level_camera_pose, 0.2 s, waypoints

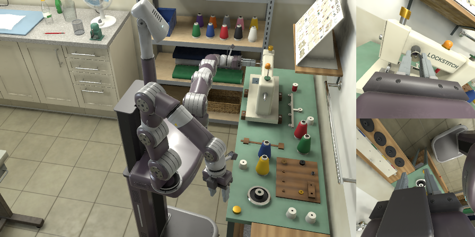R 105 1085 778, 11 99 -8, -80 14 58, 44. L 393 1186 1776, 98 0 -21, -20 -26 -95, 25. Base. Camera 1418, -3 67 74, 100 4 0
R526771444511599492420514558044 L598797694598500479480474405025 B500500500

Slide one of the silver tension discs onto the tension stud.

L602797693598500479480474405000
